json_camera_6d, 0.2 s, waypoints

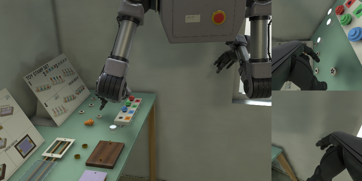R 427 -119 1567, -53 73 43, 20 -38 90, 96, tips 15 -12 123, 26 105 124, 5 106 125, -16 106 122, -40 102 103. L -177 71 1555, -43 82 39, 9 47 -88, 34, tips 15 -13 125, 24 -81 126, 5 -43 75, -11 -40 66, -27 -38 59. Base. Camera 759, -4 -92 -39
{"right": {"position": [0.427, -0.119, 1.567], "rotation": [-0.822, -0.566, -0.062, 0.196, -0.383, 0.903], "gripper": 0.096, "thumb": [0.015, -0.012, 0.123], "index": [0.026, 0.105, 0.124], "middle": [0.005, 0.106, 0.125], "ring": [-0.016, 0.106, 0.122], "little": [-0.040, 0.102, 0.103]}, "left": {"position": [-0.177, 0.071, 1.555], "rotation": [0.900, 0.336, 0.277, 0.094, 0.470, -0.878], "gripper": 0.034, "thumb": [0.015, -0.013, 0.125], "index": [0.024, -0.081, 0.126], "middle": [0.005, -0.043, 0.075], "ring": [-0.011, -0.040, 0.066], "little": [-0.027, -0.038, 0.059]}, "base": [0.000, 0.000, 0.000]}

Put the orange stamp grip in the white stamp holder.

{"right": {"position": [0.427, -0.119, 1.567], "rotation": [-0.823, -0.565, -0.061, 0.197, -0.384, 0.902], "gripper": 0.096, "thumb": [0.015, -0.012, 0.123], "index": [0.026, 0.105, 0.124], "middle": [0.005, 0.106, 0.125], "ring": [-0.016, 0.106, 0.122], "little": [-0.040, 0.102, 0.103]}, "left": {"position": [-0.212, 0.095, 1.522], "rotation": [0.856, 0.440, 0.270, 0.033, 0.475, -0.879], "gripper": 0.028, "thumb": [0.015, -0.019, 0.124], "index": [0.023, -0.074, 0.125], "middle": [0.005, -0.043, 0.073], "ring": [-0.011, -0.040, 0.065], "little": [-0.027, -0.038, 0.059]}, "base": [0.000, 0.000, 0.000]}
